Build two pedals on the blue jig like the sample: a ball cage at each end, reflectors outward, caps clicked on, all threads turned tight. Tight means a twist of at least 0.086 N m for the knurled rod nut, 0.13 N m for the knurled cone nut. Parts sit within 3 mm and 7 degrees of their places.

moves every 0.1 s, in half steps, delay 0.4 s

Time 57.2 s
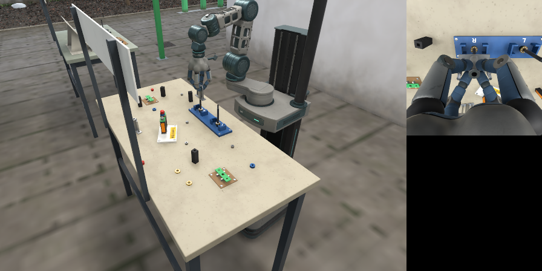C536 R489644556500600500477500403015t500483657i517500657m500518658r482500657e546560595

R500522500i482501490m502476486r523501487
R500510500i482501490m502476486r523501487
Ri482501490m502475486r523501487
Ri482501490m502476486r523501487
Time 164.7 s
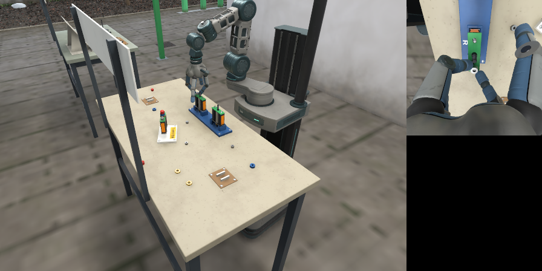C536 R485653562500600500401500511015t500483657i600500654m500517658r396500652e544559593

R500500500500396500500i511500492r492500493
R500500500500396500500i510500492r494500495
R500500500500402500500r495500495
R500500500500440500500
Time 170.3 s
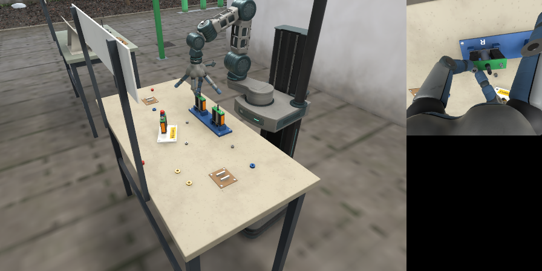C536 R485653562500600500456500410011t500485658i623500639m500515658r377500639e544559593

R500498500500604500500t500508496i493500505r507500505
R499500499500604500500i493500505
R500500500499596501500i493500505r507500504
R500498500499560501500i493500504m500488494r506500504
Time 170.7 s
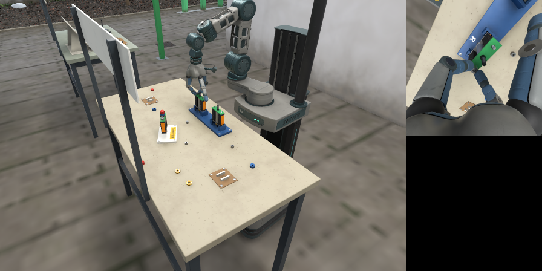C536 R485653562500600500403500477009t500485657i614500646m500514657r385500646e544559593

R500498500500522500500
Rr505500503
Ri496500502r502500501
Rt500507497m500490495
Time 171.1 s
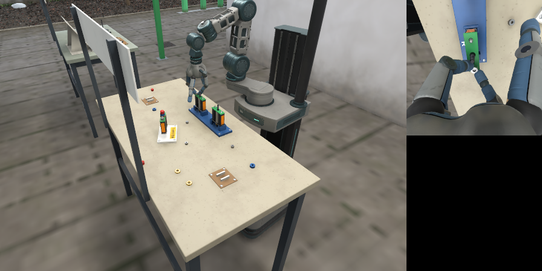C536 R485653562500600500407500537009t500486657i607500651m500514657r392500651e544559593

Rt500503499i499500501m500496498r499500499
R500500500500496500500t500499500i502500499m500501500r498500499
R500500500500464500500t500497500m500503500
R500500500500424500500t500495500m500505500
R500500500500400500500
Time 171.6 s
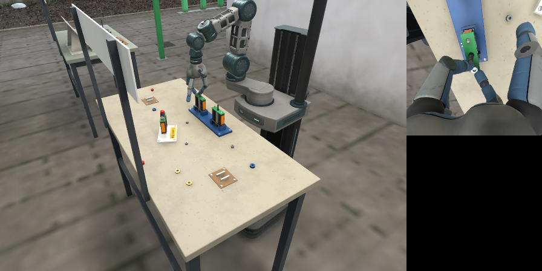C536 R485653562500600500409500541009t500485657i602500654m500514657r397500653e544559592

R500500500500396500500t500498500i505500497r496500497
R500500500500396500500i512500492r489500492
R500500500500396500500i514500490r488500492
R500500500500396500500i514500490r487500490
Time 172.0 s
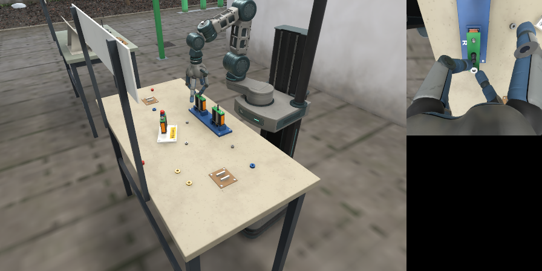C536 R485653562500600500401500515015t500482658i603500653m500517658r395500652e544559593

R500500500501396499500i511500492r490500492
R500500500501396499500i507500494
R500500500500398500500
R500500500500430500500i502500498r498500498
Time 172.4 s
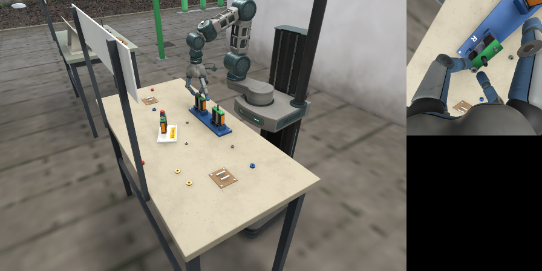C536 R485653562500600500419500441020t500480658i612500647m500520658r387500647e544559593

hold
R501500499500496500500
hold
Rt500504500m500496500
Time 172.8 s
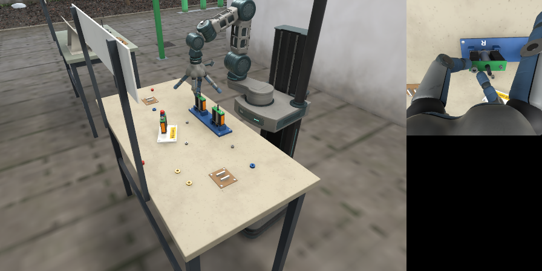C536 R485653562500600500484500401020t500480658i623500639m500520658r377500639e543559593

Rt500505500m500494500
Rt500505500
R500498500500502500500t500505500m500494500
R500498500500506500500t500501499m500498499
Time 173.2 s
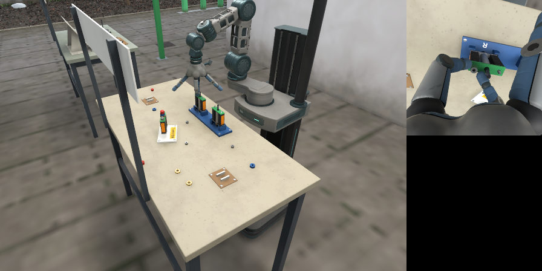C536 R485653562500600500496500400020t500480658i624500638m500520658r376500638e543559593

R500500500500536500500t500504497i499500500m500493496r501500500
R500500500500576500500t500507496i496500503m500489493r504500503e497500506
R500500500501598501500t500509496i493500506m500487493r507500506
R500500500500604500500t500508496i493500505r507500505
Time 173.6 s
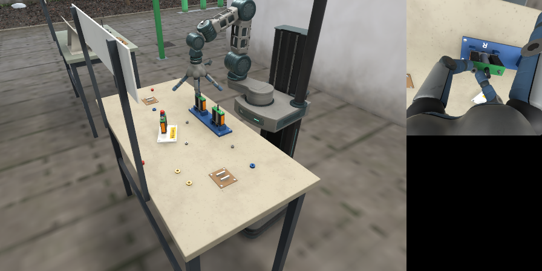C536 R485653562500600500495500400012t500485658i624500638m500515658r376500638e543559593

R499500499500604500500i493500505r507500505
R500498500500604500500i493500505r507500505
R501498501499604501500i493500505r507500505
R500500500500604500500i493500505r507500505
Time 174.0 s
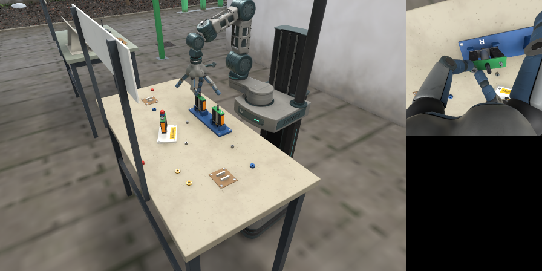C536 R485653562500600500451500413010t500486657i621500641m500514657r379500641e543559594

R500500500500604500500i493500505r507500505
R499498499500600500500i493500504r507500504
R500498500500568500500i493500504r507500504
R500500500500528500500i492500504r508500504
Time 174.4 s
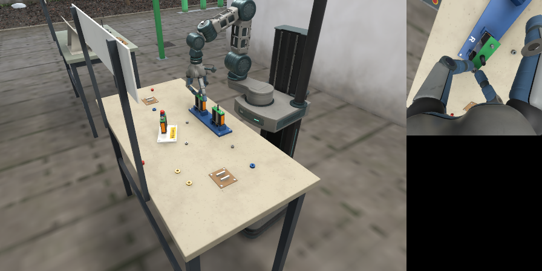C536 R485653562500600500404500473009t500486657i612500647m500514657r388500647e544559594

hold
Ri495500503r505500503
Rt500506497m500489494
Rt500503499i501500500m500496498r499500500
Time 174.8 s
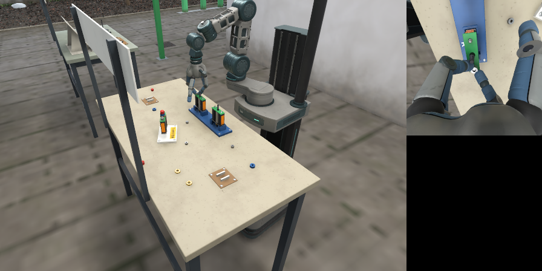C536 R485653562500600500409500541009t500486657i603500653m500514657r397500653e544559593

R500498500500496500500t500499500i502500499m500501500r498500499
R500498500500464500500t500497500m500503500
R500500500500424500500t500496500m500504500
R500500500500402500500i501500499r499500499
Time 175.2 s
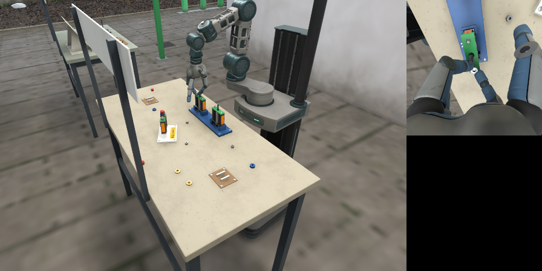C536 R485653562500600500409500541009t500486657i598500656m500514657r402500656e544559593

R500500500500396500500i502500499m500503500r498500499
R500500500500396500500t500499500i513500492r487500492
R500500500500396500500t500499500i517500490r483500490
R500500500500396500500i517500489r483500489
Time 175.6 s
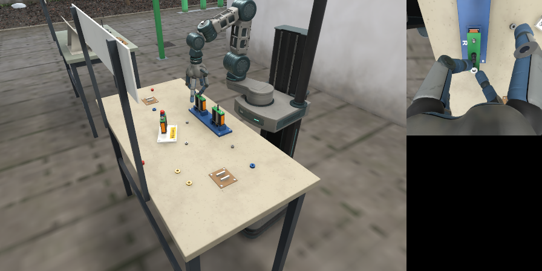C536 R485653562500600500401500514015t500483657i600500655m500517658r400500655e544559593

R500500500500396500500i513500490r487500490
R500500500500396500500i508500493r492500493
R500500500500398500500i505500495r495500495
R500500500500430500500i503500497r497500497
